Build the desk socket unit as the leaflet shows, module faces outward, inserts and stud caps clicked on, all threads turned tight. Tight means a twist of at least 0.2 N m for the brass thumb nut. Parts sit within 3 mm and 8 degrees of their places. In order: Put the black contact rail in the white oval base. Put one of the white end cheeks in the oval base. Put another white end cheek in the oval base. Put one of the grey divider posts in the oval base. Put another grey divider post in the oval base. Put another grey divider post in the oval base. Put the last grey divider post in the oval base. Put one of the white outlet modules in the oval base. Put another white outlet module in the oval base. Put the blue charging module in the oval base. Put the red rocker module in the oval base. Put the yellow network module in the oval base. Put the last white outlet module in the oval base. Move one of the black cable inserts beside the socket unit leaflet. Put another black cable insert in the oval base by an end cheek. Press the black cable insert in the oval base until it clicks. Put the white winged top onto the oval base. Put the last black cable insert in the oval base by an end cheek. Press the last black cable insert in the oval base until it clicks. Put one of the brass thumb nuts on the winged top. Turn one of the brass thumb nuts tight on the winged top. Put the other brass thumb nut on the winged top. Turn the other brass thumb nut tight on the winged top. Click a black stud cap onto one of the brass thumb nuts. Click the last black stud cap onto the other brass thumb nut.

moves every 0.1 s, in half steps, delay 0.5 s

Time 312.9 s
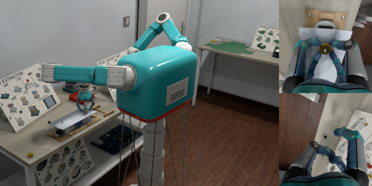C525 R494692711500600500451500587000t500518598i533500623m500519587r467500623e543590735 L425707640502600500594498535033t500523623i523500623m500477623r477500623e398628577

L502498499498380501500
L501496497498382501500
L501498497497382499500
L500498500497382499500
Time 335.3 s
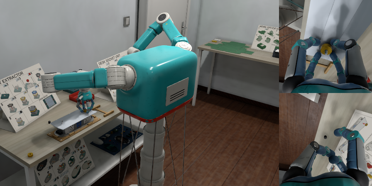C525 R494692711500600500451500587000t500518598i533500623m500519587r467500623e543590735 L425708639502600500415502448035t500524623i524500623m500476623r476500623e399638573

L502498499500504500500t500490500i490500500
L502498499500512500500t500495500i495500500m500506500r505500500
L502496499500524500500i495500500m500506500r501500500
L502496499502558499500t500492497i491500496m500510496r510500496
L502498499503594501500t500480489i475500485m500525485r526500485
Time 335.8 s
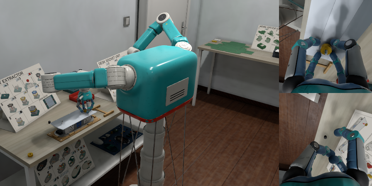C525 R494692711500600500451500587000t500518598i533500623m500519587r467500623e543590735 L425708639502600500415501447034t500524623i524500623m500476623r476500623e399638573

L500498500503610501500t500474484i469500477m500531477r534500477
L502496499503614501500t500481489i477500485m500524485r526500485
L503496501503614501500i479500487m500522486r524500486e498480508
L503496501503614501500t500480488i477500485m500524484r526500484
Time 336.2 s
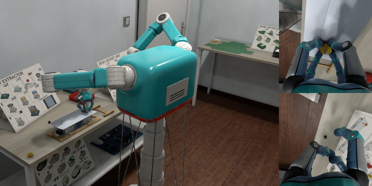C525 R494692711500600500451500587000t500518598i533500623m500519587r467500623e543590735 L425708639502600500408502461023t500518624i517500624m500482624r479500624e399637574

L504496500502612499500t500478487i475500483m500527482r528501482
L504496500502612499500t500477485i472500480m500529479r530501479
L506496499502614499500m500529480r530501480
L505496497503614501500r530501480
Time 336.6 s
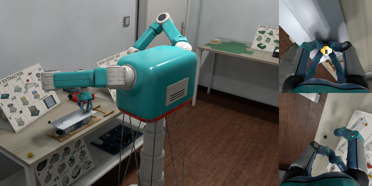C525 R494692711500600500451500587000t500518598i533500623m500519587r467500623e543590735 L425708639501600500408501540019t500516623i514500622m500484623r481500623e399635574

L505496497503614501500i472501480r530501480e500482507
L507496496502614499500i472501480m500529479r531501479
L506496494502614499500
L504496495502614499500
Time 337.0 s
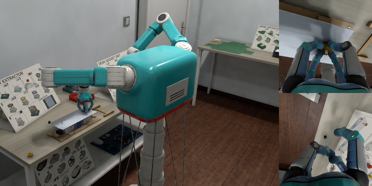C525 R494692711500600500451500587000t500518598i533500623m500519587r467500623e543590735 L425708639501600500468501595019t500516623i514500622m500484623r482500622e398632576

L504496495500614500500
L503496493500614500500t500476484i471501479r531501479
L503496493500612500500i471501479r531501479
L503496493500604500500i471501479r531501479
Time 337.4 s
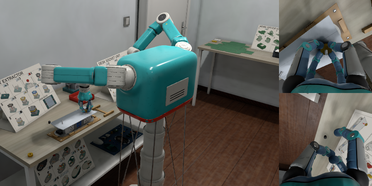C525 R494692711500600500451500587000t500518598i533500623m500519587r467500623e543590735 L425708640501600500550499586019t500516623i514500622m500484622r482500622e398629577

L500496493500566500500i471501479r531501479
L500496493500524500500i471501479m500530479r531502479
L500496493500504500500i471502479r531502479
Li471502479r531502479
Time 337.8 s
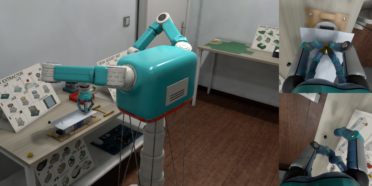C525 R494692711500600500451500587000t500518598i533500623m500519587r467500623e543590735 L425708640501600500598498519019t500516623i514500622m500484622r482500622e398627578

L500496493500508500500i471502479r531502479
L500496493500546500500i471502479r531502479e500488504
L500496493500588500500i471502479r531502479
L500496493500610500500i471502479r531502479
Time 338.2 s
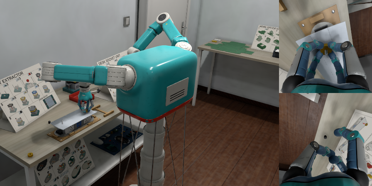C525 R494692711500600500451500587000t500518598i533500623m500520587r467500623e543590735 L426708640501600500598499480019t500516623i514500622m500484622r482500622e398626578

L499496494501614502500i471502480r531502479
L497496492501614502500i472502480r531502479
L497496492501614502500i472502480m500531478r532502478
L497496495501614502500i472502480m500532477r533502477
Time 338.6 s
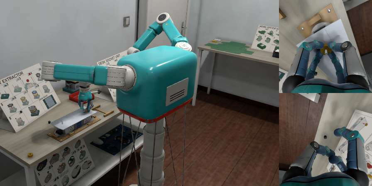C525 R494692711500600500451500587000t500518598i533500623m500519587r467500623e543591735 L426708640502600501590499457019t500516623i514500622m500484622r482500622e398625579

L495496496501608502500i472502479m500532476r533502476e501484506
L496496498500570500500i473502480m500533476r534502476
Lt500478485i473502480r535502476
Li474502481m499535475r536502475
